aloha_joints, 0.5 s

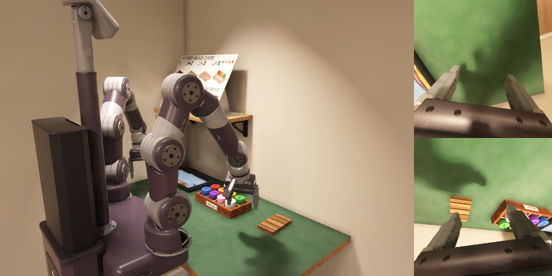R joints 6 -3 13 134 43 21 -74, 379 -167 137, 36 21 -91, -50 87 0, 84. L joints 44 2 25 114 4 39 13, 287 392 102, 3 -3 -100, -86 51 -4, 84. Torso joints 568. Base. Camera -343 -844 613, 62 75 -24, 77 -64 0
[0.759, 0.032, 0.442, 1.994, 0.063, 0.675, 0.229, 0.90, 0.103, -0.054, 0.235, 2.337, 0.753, 0.363, -1.300, 0.90, 0.568, 0.000, 0.000, 0.000]

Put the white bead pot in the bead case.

done
